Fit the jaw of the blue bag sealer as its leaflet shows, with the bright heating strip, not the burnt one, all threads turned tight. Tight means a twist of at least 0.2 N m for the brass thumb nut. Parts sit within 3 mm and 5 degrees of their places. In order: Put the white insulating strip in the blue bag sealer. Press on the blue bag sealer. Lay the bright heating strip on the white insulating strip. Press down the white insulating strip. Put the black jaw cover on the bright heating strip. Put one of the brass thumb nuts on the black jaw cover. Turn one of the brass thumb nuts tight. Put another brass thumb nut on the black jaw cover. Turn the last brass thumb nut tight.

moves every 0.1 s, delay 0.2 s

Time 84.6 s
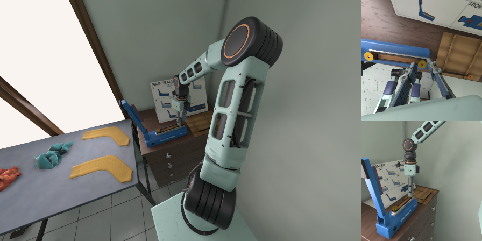C546 R500641386500600500567500574034e536519325

R500500501500458500500
R500501500500449500500e515508504
R500501500500448500500
R500501500500447500500
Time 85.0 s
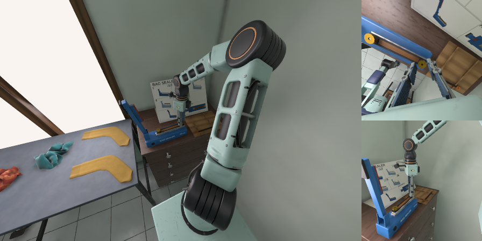C546 R500641386500600500531500595034e540521326

R500501501500447500500
R500501500500448500500
R500500500500448500500
R500500500500448500500
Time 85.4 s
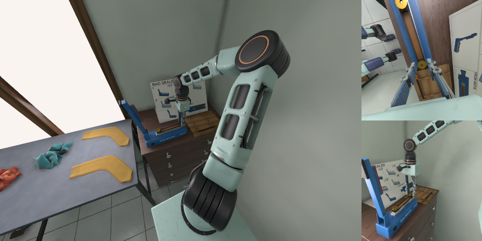C546 R500641386500600500453500588034e547526328

R500501500500447499500
R500501500500448499500
R500501500500448500500
R501501501500448500500
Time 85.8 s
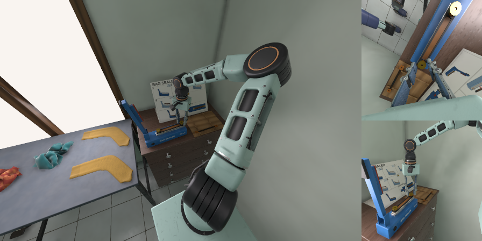C546 R500641386500600500404500528034e555532330

R500501500500448500500
R500501500500448500500
R500501500500448499500
R500501500500448499500
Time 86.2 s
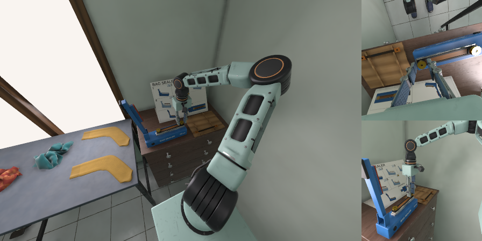C546 R500642386500600500413500451034e562540332

R500501500500448500500
R500500500500448500500
R500500500500447499500
R500501500500448499500
